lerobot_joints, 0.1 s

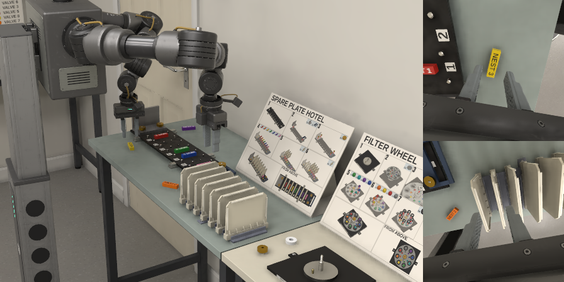R joints 104 61 -118 126 -74 -4 -35, 395 -391 197, 0 0 -100, 13 -99 0, 40. L joints 78 14 -123 130 -68 -32 -74, 292 153 59, 0 0 -100, -99 11 0, 36. Torso joints 881. Base. Camera -341 -2093 947, 37 85 -37, 92 -40 0
{"right_j1.pos": 103.6, "right_j2.pos": 61.2, "right_j3.pos": -117.7, "right_j4.pos": 126.0, "right_j5.pos": -73.5, "right_j6.pos": -3.9, "right_j7.pos": -34.8, "right_grip.pos": 36, "left_j1.pos": 78.1, "left_j2.pos": 14.3, "left_j3.pos": -123.2, "left_j4.pos": 130.1, "left_j5.pos": -68.3, "left_j6.pos": -31.6, "left_j7.pos": -73.5, "left_grip.pos": 33, "t1.pos": 881.1, "forward.pos": 0.0, "left.pos": 0.0, "turn_left.pos": 0.0}

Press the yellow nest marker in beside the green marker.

{"right_j1.pos": 103.6, "right_j2.pos": 61.1, "right_j3.pos": -117.7, "right_j4.pos": 126.1, "right_j5.pos": -73.5, "right_j6.pos": -3.9, "right_j7.pos": -34.7, "right_grip.pos": 36, "left_j1.pos": 74.9, "left_j2.pos": 15.3, "left_j3.pos": -123.7, "left_j4.pos": 126.2, "left_j5.pos": -66.6, "left_j6.pos": -33.4, "left_j7.pos": -78.2, "left_grip.pos": 33, "t1.pos": 881.0, "forward.pos": 0.1, "left.pos": 0.0, "turn_left.pos": 0.0}
